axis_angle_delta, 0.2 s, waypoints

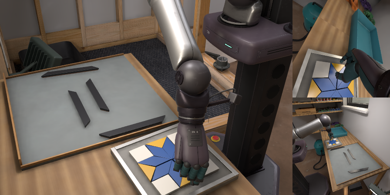R 466 394 48, 2 -22 -98, 31 93 -20, 21, tips 15 21 124, 16 72 125, 6 43 74, -10 40 66, -21 39 60. Base. Camera 794 858 650, -34 -75 -57, -91 41 0

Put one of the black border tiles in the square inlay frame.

position: -0.9 -2.5 2.0; rotation: 0.90 -0.29 0.32 4.7; gripper: 2.1; thumb: 0.0 0.0 0.0; middle: 0.0 0.0 0.0; ring: 0.0 0.0 0.0; little: 0.0 0.0 0.0
base: 0.0 0.0 0.0
